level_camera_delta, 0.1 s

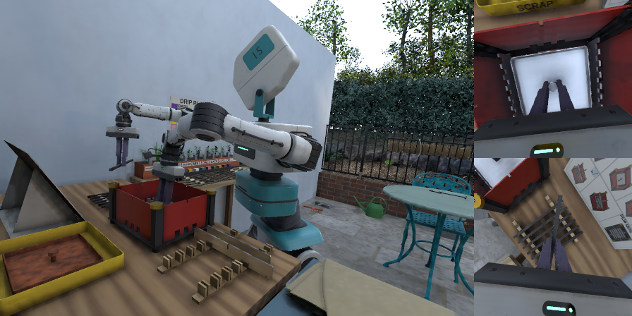R -509 214 1037, 1 99 -14, -100 0 -10, 10. L -249 327 811, -9 99 -11, -78 0 62, 21. Base. Camera 387, 1 14 99, 100 -7 0

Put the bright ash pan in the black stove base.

R500499500500500500490 L500514500500500500479 B500500500
